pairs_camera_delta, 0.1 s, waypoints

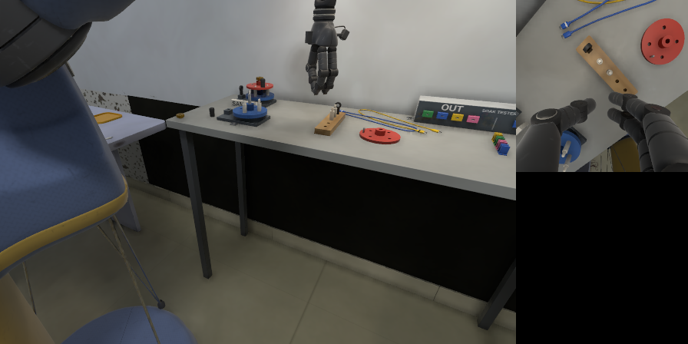R 186 -266 837, 2 88 48, 26 46 -85, 19, tips 0 -22 176, 15 20 178, -15 20 178. Base. Camera 1152, -2 -87 -48

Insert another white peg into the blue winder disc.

position x=+46 y=+27 z=+10 rotation rx=+0.6 ry=+3.8 rz=+2.5 grip=-1 thumb thumb_x=+0 thumb_y=+0 thumb_z=+0 index index_x=+0 index_y=+0 index_z=-1 middle middle_x=+0 middle_y=+0 middle_z=+0 | base forward=+0 left=-1 turn_left=+0.0
